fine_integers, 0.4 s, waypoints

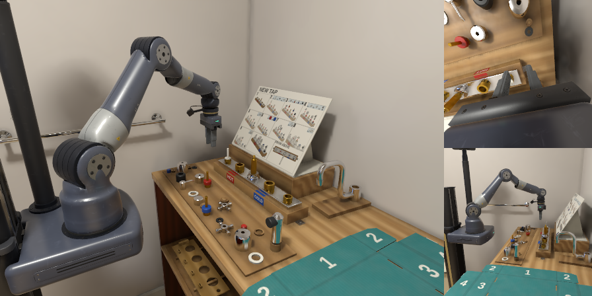R 557 278 134, 0 0 -100, -1 100 0, 36. Base. Camera 51 -730 510, 46 82 -34, 87 -49 -1
55671,27832,13421,158,-31400,29,3573,0,0,0

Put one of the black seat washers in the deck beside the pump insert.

49680,32806,5729,152,-31380,-21,3573,0,0,0
